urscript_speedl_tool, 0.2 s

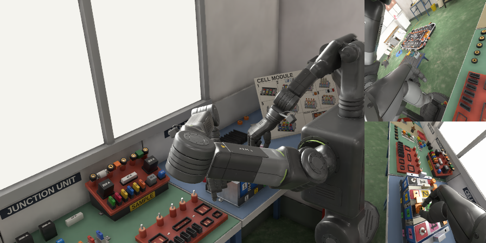R 231 732 1268, 1 100 0, -99 1 -11, 1, tips 15 36 125, 16 59 125, 6 44 74, -10 40 66, -21 39 59. L 35 669 953, 0 100 0, -17 0 99, 20, tips 15 -22 124, 15 -71 126, 7 -43 74, -10 -40 66, -22 -39 59. Base. Camera 1724, -3 41 91, 100 8 0

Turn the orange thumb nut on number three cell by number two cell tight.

speedl(in_tool([0.001, 0.003, -0.002, -0.01, -0.01, -1.23]), a=5) # right
rq_move(253) # right
set_thumb([0.000, 0.000, 0.000]) # right
set_index([0.000, 0.000, 0.000]) # right
set_middle([0.000, 0.000, 0.000]) # right
set_ring([0.000, 0.000, 0.000]) # right
set_little([0.000, 0.000, 0.000]) # right
speedl(in_tool([0.000, 0.000, 0.000, 0.00, 0.00, 0.00]), a=5) # left
rq_move(201) # left
set_thumb([0.000, 0.000, 0.000]) # left
set_index([0.000, 0.000, 0.000]) # left
set_middle([0.000, 0.000, 0.000]) # left
set_ring([0.000, 0.000, 0.000]) # left
set_little([0.000, 0.000, 0.000]) # left
set_base([0.000, 0.000, 0.00])
